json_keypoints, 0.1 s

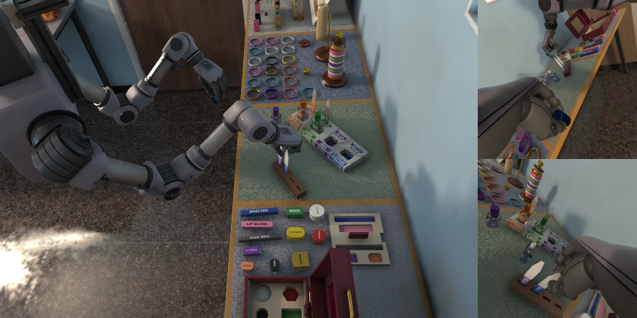R 609 -222 135, 2 0 -100, 100 1 2, 18, tips 15 31 124, 22 64 125, 5 63 125, -11 40 66, -27 37 60. L 529 154 139, 6 -13 -99, -41 90 -14, 14, tips 14 -32 124, 22 -62 126, 5 -60 126, -11 -54 122, -30 -55 110. Base. Camera 191 -917 1083, 22 60 -77, 88 -46 -11
{"right": {"points": [606.3, -221.6, 254.8, 590.2, -221.8, 134.4, 628.0, -221.4, 135.3], "thumb": [15.3, 30.6, 124.3], "index": [21.9, 63.5, 125.4], "middle": [5.0, 63.3, 125.0], "ring": [-11.3, 39.6, 66.3], "little": [-27.0, 37.5, 59.6]}, "left": {"points": [522.6, 169.5, 257.4, 522.3, 169.2, 136.2, 536.3, 138.8, 141.0], "thumb": [13.7, -31.9, 124.4], "index": [21.7, -61.6, 125.8], "middle": [5.0, -59.7, 125.6], "ring": [-11.4, -53.9, 122.1], "little": [-29.7, -55.0, 109.6]}, "base": [0.0, 0.0, 0.000]}

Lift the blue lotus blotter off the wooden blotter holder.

{"right": {"points": [605.7, -222.5, 239.8, 593.2, -222.6, 119.5, 623.9, -222.3, 120.2], "thumb": [15.3, 35.6, 124.3], "index": [21.9, 58.5, 125.4], "middle": [5.0, 59.3, 125.0], "ring": [-11.3, 39.6, 66.4], "little": [-27.1, 36.7, 59.4]}, "left": {"points": [522.6, 169.4, 257.5, 525.2, 163.0, 137.2, 533.6, 144.7, 140.1], "thumb": [17.6, -47.9, 119.3], "index": [20.7, -46.8, 120.9], "middle": [5.0, -57.2, 124.8], "ring": [-11.5, -53.9, 122.1], "little": [-30.1, -54.9, 109.6]}, "base": [0.2, -0.2, 0.000]}
